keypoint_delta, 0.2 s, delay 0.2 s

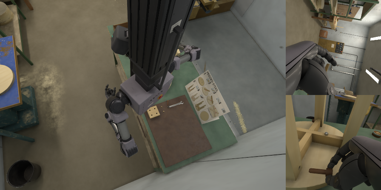R 330 1475 983, -1 91 -41, -100 -3 -4, 4, tips 14 33 124, 22 60 125, 5 45 63, -12 43 56, -28 40 51. L -189 1232 599, 21 -61 76, 72 -43 -55, 40, tips 15 -9 125, 24 -84 126, 5 -43 74, -11 -40 66, -27 -37 59. Base. Camera 2409, 5 92 40, 100 -5 0

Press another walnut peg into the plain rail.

R499523486491497493500497494t502506498i499495498m500500501r500500500l500500501 L500500500503498498497502503t500500500i500500500m500500500r500500499l500500500
